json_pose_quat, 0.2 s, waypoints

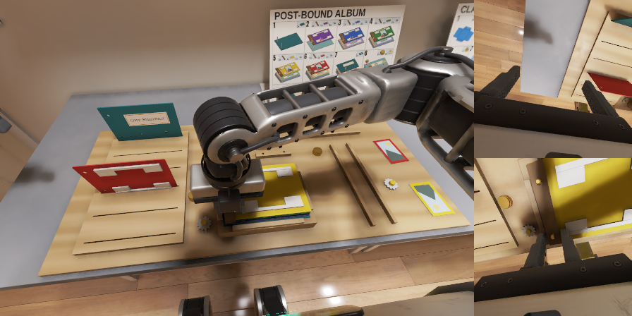R 288 -15 87, 1 0 -100, -1 -100 0, 27. L 434 435 215, 0 0 -100, -1 -100 0, 110. Base. Head -7 52. Camera 115 -9 462, 61 -8 -79, -12 -99 0
{"right": {"position": [0.288, -0.015, 0.087], "rotation": [0.000, 1.000, -0.005, 0.005], "gripper": 0.027}, "left": {"position": [0.434, 0.435, 0.215], "rotation": [0.001, 1.000, -0.007, -0.002], "gripper": 0.110}, "base": [0.000, 0.000, 0.000], "head": [-0.123, 0.905]}

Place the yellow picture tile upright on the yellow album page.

{"right": {"position": [0.288, -0.015, 0.103]}}
